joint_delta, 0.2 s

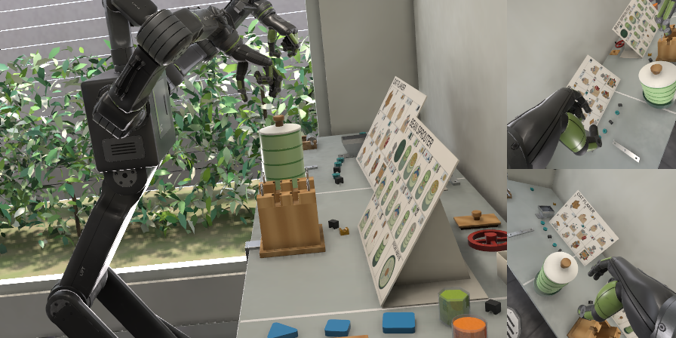R joints 135 42 -99 126 96 -71 65, 373 -76 328, -1 0 -100, 93 37 -1, 60, tips 15 9 124, 24 84 125, 6 85 125, -10 41 66, -22 39 59. L joints 121 64 -84 104 104 -83 15, 443 258 376, -1 0 -100, -86 50 1, 14, tips 17 -27 106, 17 -67 107, 7 -43 74, -10 -40 66, -21 -39 59. Torso joints 446. Base. Camera 488 -1761 583, -9 96 -26, 99 6 -13

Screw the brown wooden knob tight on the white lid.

done
